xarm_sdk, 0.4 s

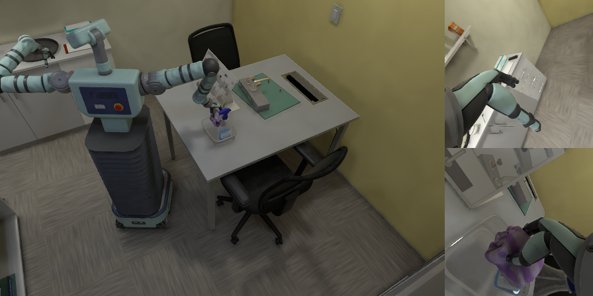R 161 -560 127, -21 -14 -97, 49 -87 2, 34, tips 11 17 104, 18 62 105, 4 63 106. L 326 456 387, 0 0 -100, -100 0 0, 81, tips 13 10 103, 18 -89 104, 3 -89 105. Base. Camera -1259 -580 1440, 66 -1 -75, 1 -100 2
right.set_servo_cartesian([160.5, -559.8, 126.6, 178.7, 14.4, 29.0])
right.set_gripper_position(355)
right.move_thumb(10.6, 16.7, 104.4)
right.move_index(17.9, 62.4, 105.1)
right.move_middle(3.8, 63.4, 106.0)
left.set_servo_cartesian([325.6, 456.3, 387.4, -179.7, 0.2, -90.0])
left.set_gripper_position(850)
left.move_thumb(12.7, 10.3, 103.3)
left.move_index(17.8, -89.0, 104.3)
left.move_middle(3.4, -89.5, 105.3)
base.move(0.0, 0.0, 0.0)

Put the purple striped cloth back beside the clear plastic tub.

right.set_servo_cartesian([154.6, -553.4, 59.2, 177.5, 14.8, 28.7])
right.set_gripper_position(200)
right.move_thumb(14.3, 38.8, 98.7)
right.move_index(16.9, 48.3, 102.0)
right.move_middle(3.7, 53.1, 102.9)
left.set_servo_cartesian([326.0, 455.4, 387.7, -179.7, 0.2, -90.0])
base.move(0.0, 0.2, 0.0)
